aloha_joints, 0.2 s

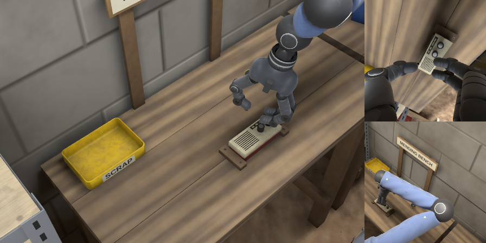R joints 127 26 -95 132 -70 20 -4, 530 29 959, 16 14 -98, -89 -41 -20, 32, tips 0 -28 159, 15 26 160, -15 26 160. Torso joints 460. Base. Camera 43 625 1820, 52 -39 -76, -63 -78 -3
[2.211, 0.452, -1.659, 2.310, -1.221, 0.352, -0.062, 0.21, 0.000, -0.028, 0.159, 0.015, 0.026, 0.160, -0.015, 0.026, 0.160, 0.460, 0.000, 0.000, 0.000]

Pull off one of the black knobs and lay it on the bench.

[2.252, 0.405, -1.750, 2.232, -1.217, 0.504, 0.046, 0.21, 0.000, -0.028, 0.158, 0.015, 0.026, 0.160, -0.015, 0.026, 0.160, 0.460, 0.000, 0.000, 0.000]
